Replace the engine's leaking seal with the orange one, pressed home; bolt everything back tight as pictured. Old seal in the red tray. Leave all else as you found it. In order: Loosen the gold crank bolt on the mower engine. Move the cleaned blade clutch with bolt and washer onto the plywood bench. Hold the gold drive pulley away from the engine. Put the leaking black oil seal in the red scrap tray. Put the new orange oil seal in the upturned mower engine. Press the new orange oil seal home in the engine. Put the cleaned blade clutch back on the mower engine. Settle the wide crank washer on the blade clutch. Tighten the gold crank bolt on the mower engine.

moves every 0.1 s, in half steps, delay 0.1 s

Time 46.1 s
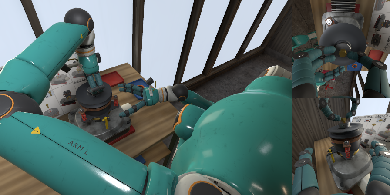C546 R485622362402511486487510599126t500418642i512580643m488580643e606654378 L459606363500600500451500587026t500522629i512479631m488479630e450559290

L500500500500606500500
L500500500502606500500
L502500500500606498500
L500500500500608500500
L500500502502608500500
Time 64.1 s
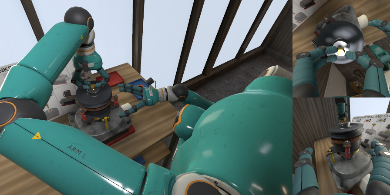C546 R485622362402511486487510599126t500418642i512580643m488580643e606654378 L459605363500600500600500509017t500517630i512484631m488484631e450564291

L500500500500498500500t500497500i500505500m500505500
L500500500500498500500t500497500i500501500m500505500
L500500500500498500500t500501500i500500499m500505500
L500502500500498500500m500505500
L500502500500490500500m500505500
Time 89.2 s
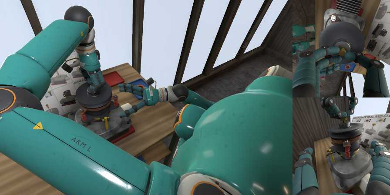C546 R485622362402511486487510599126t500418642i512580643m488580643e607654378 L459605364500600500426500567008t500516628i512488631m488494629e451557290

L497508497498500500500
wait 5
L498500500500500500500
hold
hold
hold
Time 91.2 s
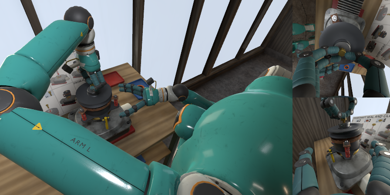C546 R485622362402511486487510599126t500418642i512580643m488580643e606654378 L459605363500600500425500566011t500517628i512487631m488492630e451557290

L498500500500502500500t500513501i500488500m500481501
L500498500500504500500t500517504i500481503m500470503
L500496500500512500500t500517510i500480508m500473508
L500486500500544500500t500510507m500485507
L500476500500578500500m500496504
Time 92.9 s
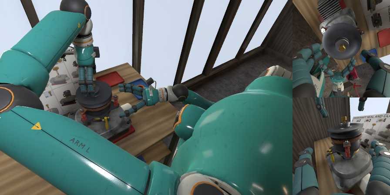C546 R485622362402511486487510599126t500418642i512580643m488580643e606654378 L459599363500600500489500599120t500569641i512431643m488432643e451556291

Lt500517489
hold
hold
R484508506500502500500 L501520502t500495505i500506504m500506504
R466516512500506500500 L501538504t500488510i500513508m500513508
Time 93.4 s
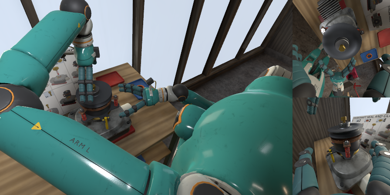C546 R485622362402511486487510599126t500418642i512580643m488580643e606654378 L459599363500600500489500599126t500602625i512398629m488399630e451556291

R448520512500506500500 L501546504500502502500t500488510i500513508m500513508
R436516507500504502500 L501540502t500488510i500512508m500511508
R432512501 L501538502502500500500t500498502i500501500m500501500
R435508496500502500500 L500534500t500493504i500505502m500504502
R450506496 L498532500t500497502i500501501
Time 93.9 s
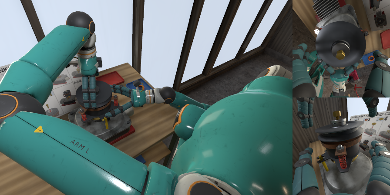C546 R471627364401510489490510599126t500418642i512580643m488580643e595654375 L459609364499600500490500599126t500588638i512413638m488413639e450561291

R464504495 L500528500t500492505i500506504m500507504
R472504497 L502516500t500488506i500509505m500510505
R478502499 Lt500500501i500502502m500500501
R488502499 Lt500499501i500501501m500499500
R496500499 Lt500506497i500498499m500497499
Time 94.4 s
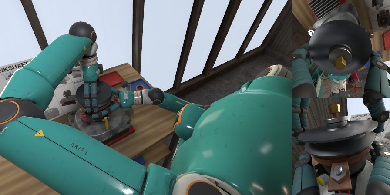C546 R460628363401510490491510599126t500418642i512580643m488580643e586653374 L459615364499600500490500599126t500578643i512419642m488420642e450564291

hold
Lt500503498
Rt500506503i500497502m500497502 Lt500494503i500503502m500503502
Rt500514504i500489504m500489504 Lt500486505i500510505m500511505
Ri500489504m500489504 Li500510505m500511505
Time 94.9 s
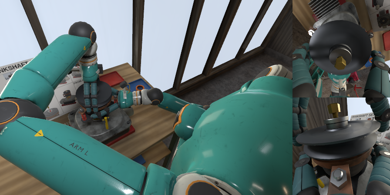C546 R460628363401510490491510599126t500419642i512580643m488580643e586653374 L459615364500600500490499599126t500583641i512418641m488418642e450564290

Rt500508501i500490502m500490502 Li500510503m500510503
Rt500501500i500487501m500487501 Lt500498501i500504502m500504502
Rt500500499i500488500m500488500 L500502500t500479506i500518506m500518506
Rt500504500i500489500m500488500 Lt500458506i500533507m500533507
Rt500510500i500501500m500502500 Lt500451504i500539506m500539506
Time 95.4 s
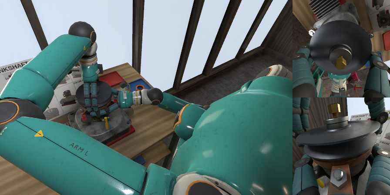C546 R460628363401510490491510599114t500431646i512562647m488564646e586653374 L459615364500600500490500599126t500572645i512426645m488426646e450564290

Rt500505501i500499500m500498501 Lt500448502i500545505m500546504
Rt500516504i500485502m500483502 Lt500445501i500545505
R500500500t500534502i500466500m500464501
Rt500550497i500455497m500454498 Lm500544504
Ri500457497
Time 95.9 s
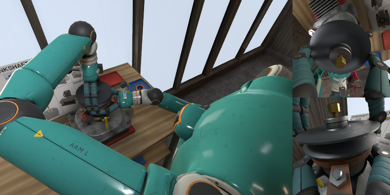C546 R460628363401510490491509599106t500438647i512559647m488562647e586653374 L459614364499600501490499600125t500570646i512428646m488429646e449564290

Rt500552494i500456496m500455497
Rt500551494
Rm500454496
hold
R500498498
R500492498 L498500500
R500484498 L498494500
R500478498 L498490500
R500470498 L499484498
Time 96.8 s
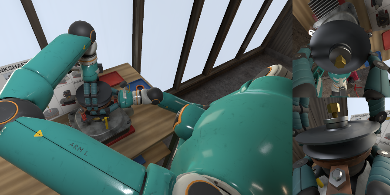C546 R460628363401511490491509599105t500438646i512559647m488561647e585653374 L459614364500600501490499600125t500570646i512428646m488429646e449564290

R500460498 L499472498
R500448498 L500462500
R500438498 L500452500
R500430498 L498448500
R501414496 L498444500
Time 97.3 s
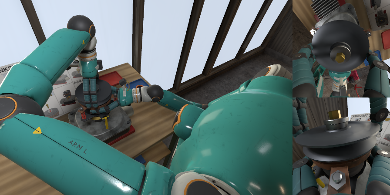C546 R460626363401514490491508599105t500438646i512559647m488561647e584652375 L459610364500600500491500600124t500570646i512429646m488430646e450561291

R505498497500500502500 L505518497498500500500t500447498i500545502m500545502
Lt500479490i500524494m500523494
Lt500475481i500530486m500528486
Lm500524488
Lt500468481i500533487m500529488
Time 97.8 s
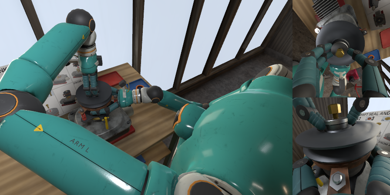C546 R460627364402514490491507599105t500438646i512559647m488561647e585652375 L459607364500600500491500600034t500523646i512470647m488473647e451560291

Rt500532501i500473501m500473501 Lt500475490i500524494m500521494
Rt500505501i500495501m500495501 L502506499502498500500t500495500i500503501m500503501
R503482497496500501500t500499500i500501500m500501500 Lt500500501i500498501m500497501
Rt500498500i500502500m500502500 L503504497500498500500t500501501i500496501m500496501
R503484497496500501500t500497500i500503500m500503500 L503502497t500502501i500495501m500495501
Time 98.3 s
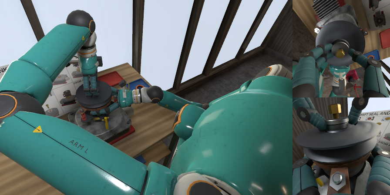C546 R460627363401514490491507599108t500436646i512561647m488562646e585652375 L459607364500600501490499599037t500526645i512471646m488474646e450560291

R503484497493500502500t500494499i500505500m500505500 L501500496t500506500i500493501m500493501
Rt500490499i500509500m500509500 L501498496t500517500i500483500m500483500
Ri500507500 L502494499t500528499i500475499m500476499
R502514500499500496500t500497500i500503501m500502500 L502492500t500527499i500474499m500474499
R500514500498500500500t500501500i500500501 L498492500t500524500i500475500m500474500
